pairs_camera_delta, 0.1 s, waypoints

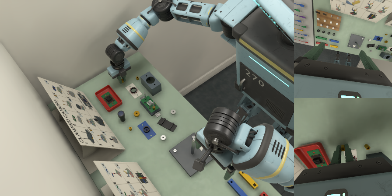R -133 -96 1495, 9 56 83, 81 -52 27, 13. L 194 182 825, 9 55 83, -58 -64 50, 110. Base. Camera 1208, -9 -55 -83

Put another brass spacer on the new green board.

R: position x=+34 y=-2 z=-75 rotation rx=-0.1 ry=+0.4 rz=-0.2 grip=-13 | L: position x=+0 y=+0 z=+0 rotation rx=+0.2 ry=+0.0 rz=-0.1 | base forward=+0 left=+0 turn_left=+0.0
